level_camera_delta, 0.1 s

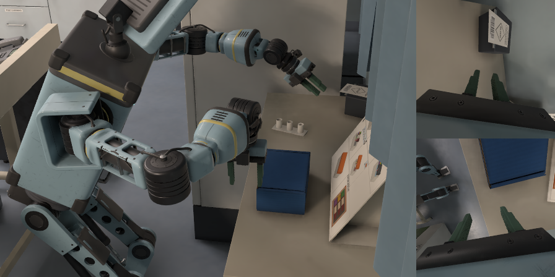R 65 952 1369, 2 100 -1, 98 -2 -21, 64. L 354 978 1948, 74 65 -18, 48 -69 -54, 27. Base. Camera 1085, -2 51 86, 100 4 0

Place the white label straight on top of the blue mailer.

R500500500500500500496 L517499539473474492500
